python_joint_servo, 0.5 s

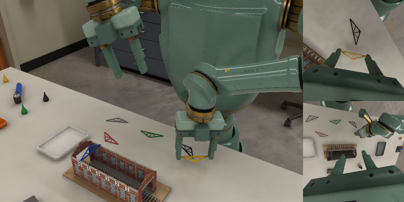R joints 115 31 -86 93 147 -102 85, 496 -72 280, -7 33 -94, -18 92 34, 50. L joints 102 24 -111 112 106 -83 143, 420 67 37, 2 -2 -100, -50 87 -3, 74. Torso joints 269. Camera 984 230 550, -76 -39 -52, -46 89 0
right.servo_j([2.002, 0.548, -1.507, 1.620, 2.570, -1.789, 1.477])
right.gripper.move(0.050)
left.servo_j([1.772, 0.413, -1.930, 1.948, 1.850, -1.444, 2.493])
left.gripper.move(0.074)
torso.move(0.269)

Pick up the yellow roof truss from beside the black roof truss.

left.servo_j([1.717, 0.529, -1.824, 2.119, 1.435, -1.296, 2.201])
left.gripper.move(0.069)
